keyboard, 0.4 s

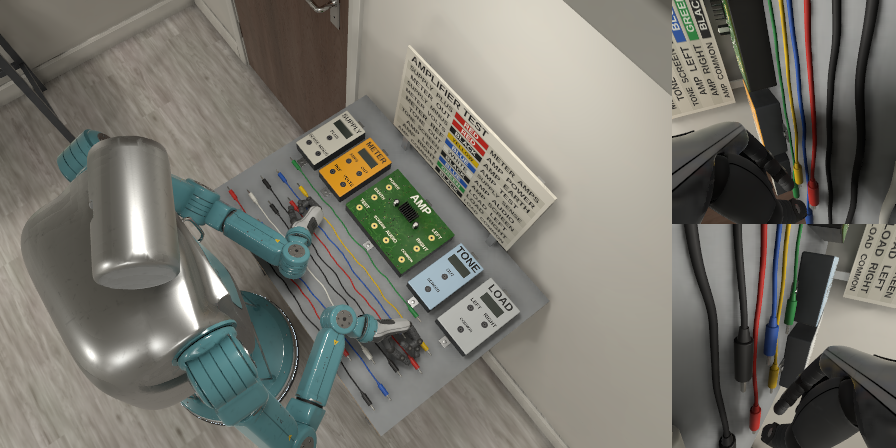R 181 1316 169, 50 53 -69, 81 0 59, 5, tips 15 32 124, 15 61 125, 6 44 75. L -106 1315 563, -49 53 69, -81 0 -59, 5, tips 15 -32 124, 15 -61 125, 6 -44 75. Base. Camera 1348, 0 93 36, 100 0 0

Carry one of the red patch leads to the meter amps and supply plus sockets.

R> d3 f15 s5 L> a3 f17 w5 j1 x1
